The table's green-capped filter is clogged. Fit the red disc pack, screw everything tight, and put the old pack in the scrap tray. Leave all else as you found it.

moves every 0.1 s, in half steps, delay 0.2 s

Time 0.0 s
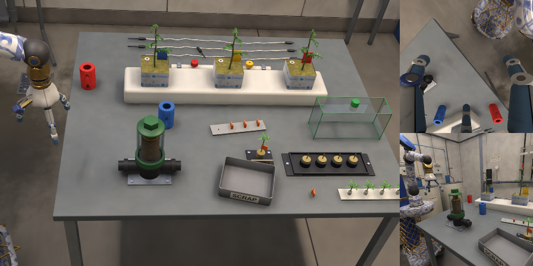C545 R414780527499600500455500589142t500418647i571541647m429541647e334700520

hold
R500494500
R500482500e500484500
R500468500e500466500
R500454500e500456500
R500448500e498456500
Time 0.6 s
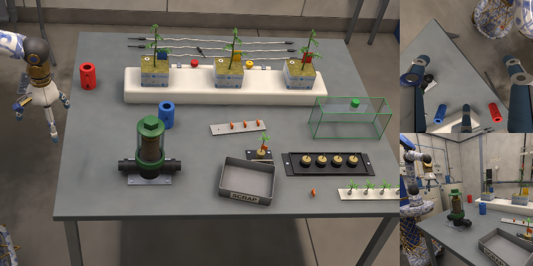C545 R414776527500600500455500589142t500418647i571541647m429541647e334697520

R500448500e498456500
R500454500e500456500
R500458500e500456500
R500458500e500456500
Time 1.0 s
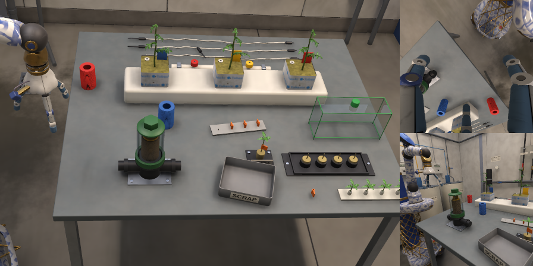C545 R414765527500600500455500589142t500418647i571541647m429541647e334688520

R500456500e500456500
R500464500e502458500
R500478500e502466500
hold
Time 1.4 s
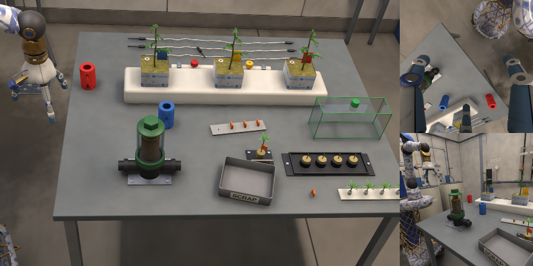C545 R414757528500600500455500589142t500418647i571541647m429541647e334679520

hold
hold
hold
hold
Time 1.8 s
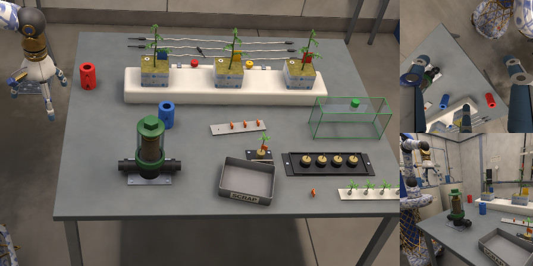C545 R414756528499600500455500589142t500418647i571541647m429541647e334676520

B501500499
B507499495
B515497488
B523495482
B529494477
B535493472
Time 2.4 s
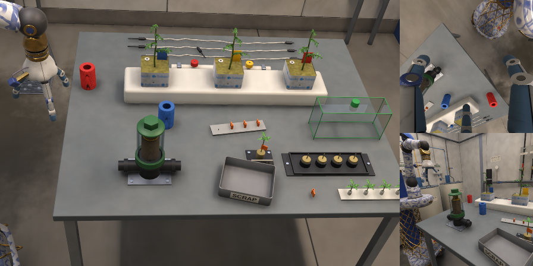C545 R418755526500600500457500590142t500418647i571541647m429541647e340676521

B540492468
B543491466
B545490464
B543491465
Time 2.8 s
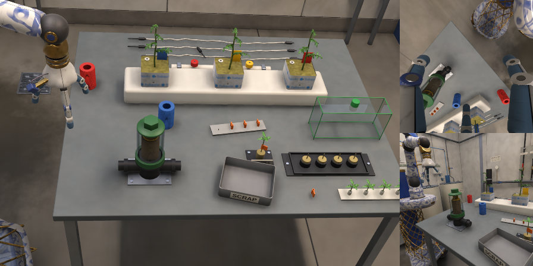C545 R434755520500600500465500594142t500418647i571541647m429541647e357676521

B541491467
B538492470
B533493474
B527495479
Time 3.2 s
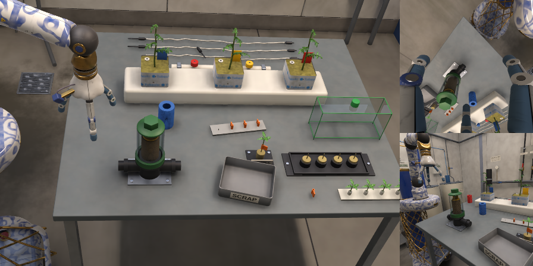C545 R452756510500600500474500597142t500418647i571541647m429541647e375676519

B519496485
B511498491
hold
hold
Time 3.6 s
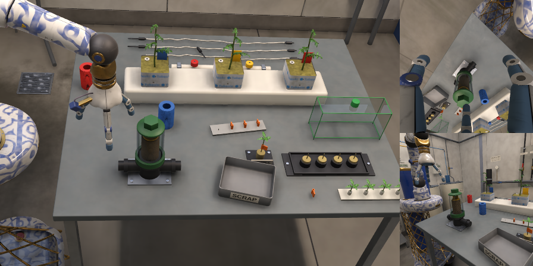C545 R462756504499600500480500598142t500418647i571541647m429541647e384676518

hold
hold
R508500506500536500500t500502500i499499500m501499500
R515500513500572500500t500507500i494497500m506497500
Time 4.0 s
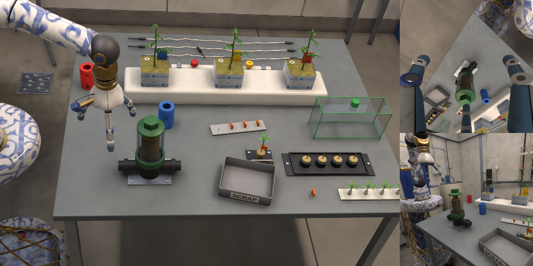C545 R462755504500600500480500598142t500418647i571541647m429541647e383676518

R519502515500588500500t500512500i490494500m510494500
R519502515500590500500t500511500i490495500m510495500
R519500515500590500500t500508499i491495499m509495499
R519500517500590500500t500506500i491495500m509495500
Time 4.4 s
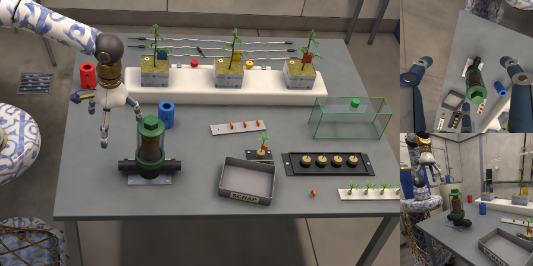C545 R465756506499600500529500596128t500428647i562536647m438536647e387677519

R519502517500590500500t500505500i491494500m509494500
R519502515500590500500t500506500i490494500m510494500
R519500515500590498500t500507500i490494500m510494500
R519500515500588498500t500508500i490494500m510494500
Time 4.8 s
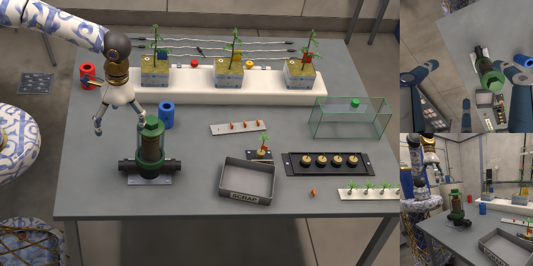C545 R470756510499600500586501550102t500438647i550529647m450528647e390679520

R519500515500590500500t500508500i490494500m510494500
R519502515502590500500t500508500i490494500m510494500
R519502517502590498500t500508500i496498500m504498500
R519500515500588498500t500509500i495498500m505498500
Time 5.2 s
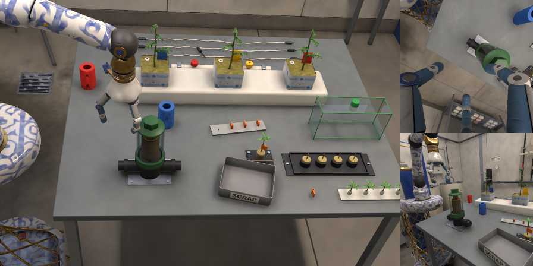C545 R474756514499600500599501487076t500448647i537521647m463521647e394680522

R519500515500588500500t500512500
R519502515500590500500t500507499i489493497m511493497
R519500515500592500500t500501500i499499500m501499500
R519500515500590500500t500503500i499499500m501499500
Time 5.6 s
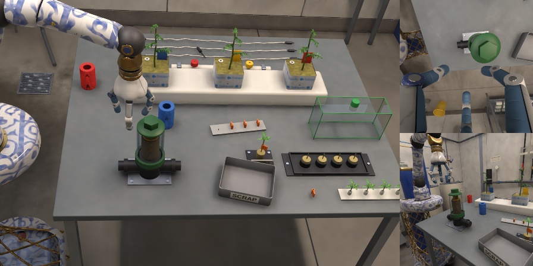C545 R477756516500600500577500436062t500459647i533520647m467519647e398682524

R519502515500588498500t500502500i504502501m496502501
R519502515500588498500
R517500515500588500500
R519500517500590500500m499501500
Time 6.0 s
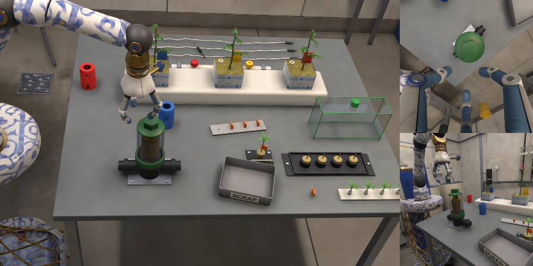C545 R482757520500600500522500402058t500462646i531518646m469518646e401683528

R519502517500590500500
R519500515500590498500
R519500515500588498500
R517500515500586500500
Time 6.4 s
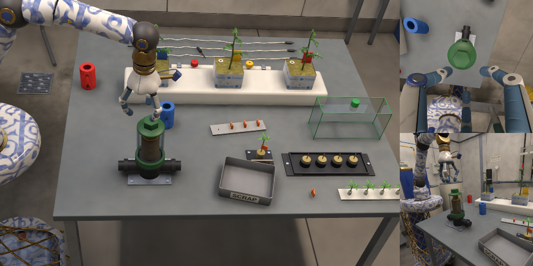C545 R486757524500600500450500414059t500462646i533519647m467519647e405686532

R515500515500578500500
R513502511500564498500
R508500506500538498500
hold
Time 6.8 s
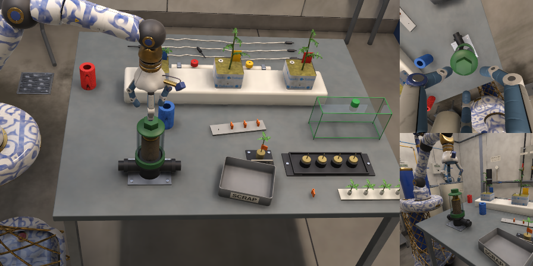C545 R489757526500600500414500450059t500462646i533519647m467519647e408689535

R500500500500502500500
hold
hold
R500512500500512500500
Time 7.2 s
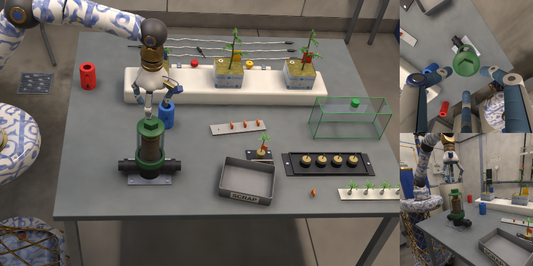C545 R490757527500600500408500460059t500462646i533519647m467519647e409689536

R500526500500526500500
R500534500500532500500
R500534498500532500500
R498536498500524500500
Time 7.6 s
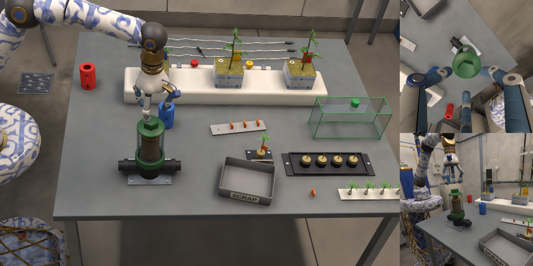C545 R490762527500600500404500474059t500462646i533519647m467519647e409690537

R500536500500514500500
R500534500
R500530500500502500500
R500518500
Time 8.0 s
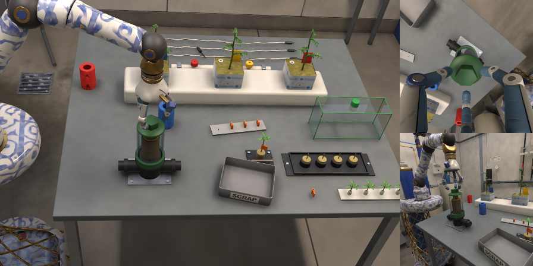C545 R490769527500600500401500486059t500462646i533519647m467519647e411691538

hold
hold
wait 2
Rt500502500i498499500m502499500
Rt500504500i496498500m504498500
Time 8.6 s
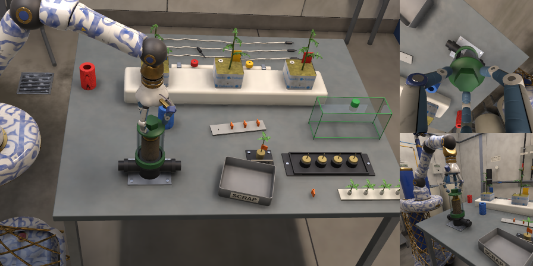C545 R490772527500600500401500486058t500463646i532518647m468519647e411691538

Rt500504500i496498500
Rt500504500i496498500m504498500
Rt500504500i496498500m504497500
Rt500504500i496498500m504497500
Rt500504500i496498500m504498500
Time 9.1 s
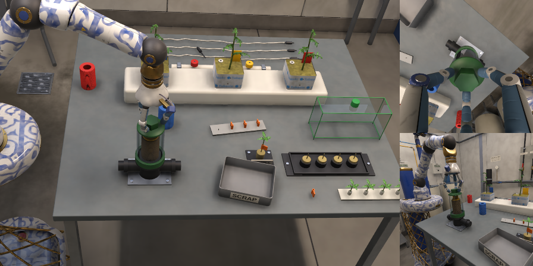C545 R490772527500600500401500486048t500468646i527516646m472516646e411691538

Rt500504500i496498500m504498500
Rt500504500i496498500m504498500
Rt500504500i496497500m501500500
Rt500504500i501500500m499500500
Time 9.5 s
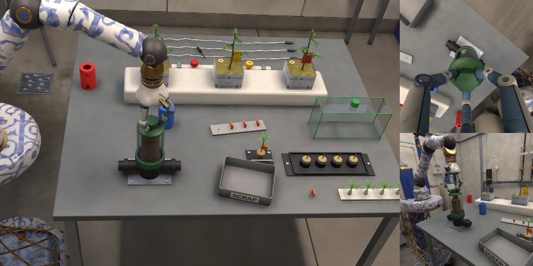C545 R490772527500600500401500486039t500473646i524514647m476514647e411691538

Rt500505498i492495496m509495496
Rt500516493i477487488m524486488
Rt500521489i471483483m530483483
R500498500500498500500t500521490
R500498500500484500500t500522490i471484483m529484483
R500498500500468500500t500523489i470483481m531483481
R500498500500448500500t500526486i468480477m535482477
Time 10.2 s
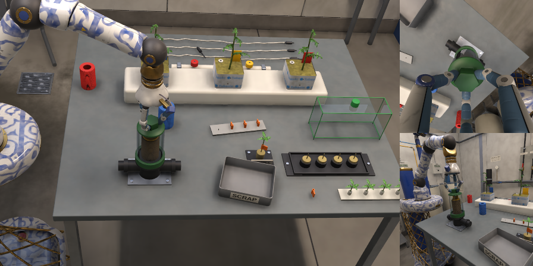C545 R490772527500600500401500485034t500475646i522513646m477512646e411691538

R498498502500430500500t500529484i467477474m540482473
R498498502500412500500i469475475m542485472
R498498502500398500500i470474475m542486473
R498498502500392500500i470475475m542486473
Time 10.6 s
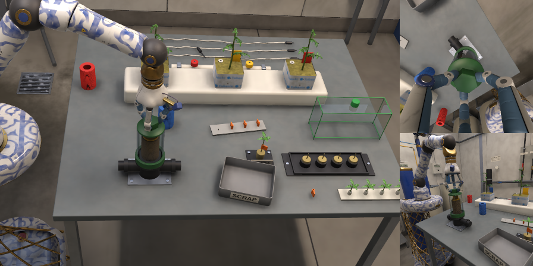C545 R490772526500600500420500440034t500475646i518515645m474509646e411690535

R498498500500392500500
R500498498500392500500i465478474m538482474
R500498498500394500500
R500498498500394500500
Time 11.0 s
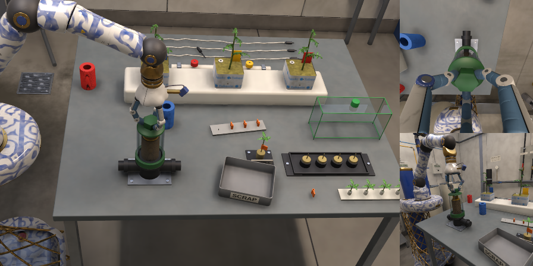C545 R490772527500600500486500401034t500475646i522512646m479513646e410690532

R500498498500396500500
R500498498500394500500
R500498498498394500500
R502498498498396500500
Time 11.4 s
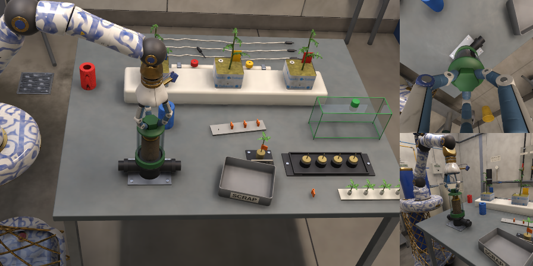C545 R490772527500600500551500414034t500475646i522512646m479513646e410689528

R502498498500396502500
R500498498500396502500
R500498498500396500500i463480474m536481474
R500498498500396500500
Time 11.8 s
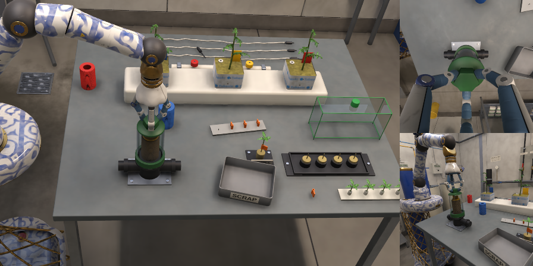C545 R490771527500600500599500483034t500475646i522512646m479513646e411689524

R502498498500394500500
R502500498498396500500
R500500498498396500500
R500500498500394500500
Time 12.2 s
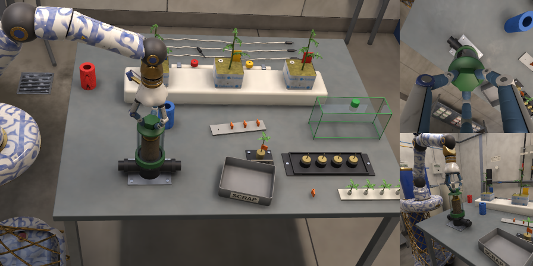C545 R490771527500600501588500547034t500475646i522512646m479513646e411689521

R500500498500394500500
R500500498498396500500
R500500498498396500500
R500500498500394500500
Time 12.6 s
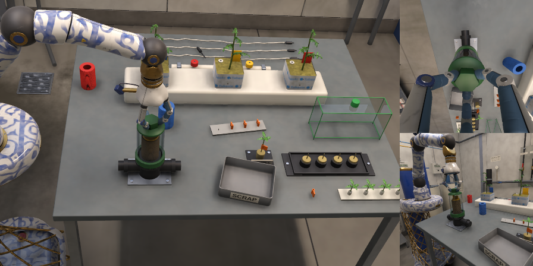C545 R490771527500600500530500595034t500476645i522512646m479513646e411689517

R500500498500398500500
R500500498498414500500
R500500498498436500500
R500500498500464500500
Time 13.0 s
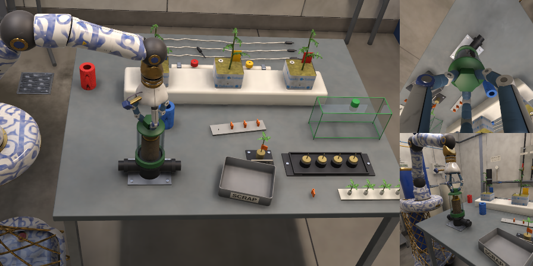C545 R490771527500600500457500591034t500476645i522512646m478513646e411690513

hold
hold
hold
Rt500515494i479489490m521489490
